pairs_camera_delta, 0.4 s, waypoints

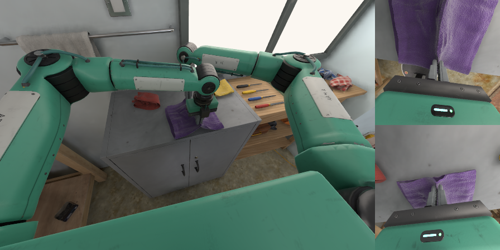R 4 -135 645, 2 71 71, 96 -20 18, 4. L 51 -17 547, -2 57 82, 97 -20 17, 4. Base. Head -12 50. Camera 1365, 0 -64 -77

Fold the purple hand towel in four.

R: position x=-1 y=+7 z=+7 rotation rx=+0.1 ry=+0.0 rz=+0.0 grip=-2 | L: position x=-1 y=+7 z=+8 rotation rx=+0.1 ry=+0.0 rz=-0.1 grip=-2 | base forward=+0 left=+0 turn_left=+0.0
